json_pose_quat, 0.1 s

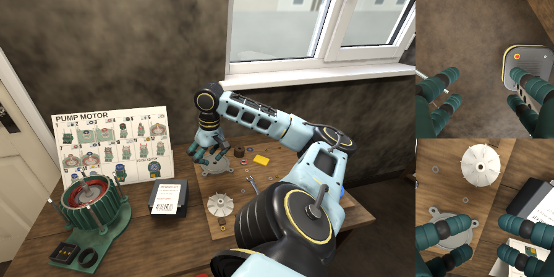R 301 -482 177, 0 0 -100, 51 86 0, 24, tips 19 -20 109, 19 20 109, -19 21 109, -19 -21 109. L 302 395 244, 1 0 -100, 0 -100 0, 56, tips 19 36 131, 19 -36 131, -19 -37 131, -19 36 131. Base. Head -62 34. Camera 91 -86 578, 39 -72 -57, -88 -47 0
{"right": {"position": [0.301, -0.482, 0.177], "rotation": [0.001, -0.262, -0.965, -0.002], "gripper": 0.024, "thumb": [0.019, -0.020, 0.109], "index": [0.019, 0.020, 0.109], "middle": [-0.019, 0.021, 0.109], "ring": [-0.019, -0.021, 0.109]}, "left": {"position": [0.302, 0.395, 0.244], "rotation": [0.001, -1.000, -0.001, -0.003], "gripper": 0.056, "thumb": [0.019, 0.036, 0.131], "index": [0.019, -0.036, 0.131], "middle": [-0.019, -0.037, 0.131], "ring": [-0.019, 0.036, 0.131]}, "base": [0.000, 0.000, 0.000], "head": [-1.077, 0.602]}

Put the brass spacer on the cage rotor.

{"right": {"position": [0.302, -0.477, 0.179], "rotation": [0.001, -0.262, -0.965, 0.000], "index": [0.019, 0.021, 0.109], "middle": [-0.019, 0.020, 0.109]}, "left": {"position": [0.303, 0.400, 0.241], "rotation": [-0.001, -1.000, -0.001, -0.002], "index": [0.019, -0.037, 0.131]}, "base": [0.011, 0.045, -0.038]}
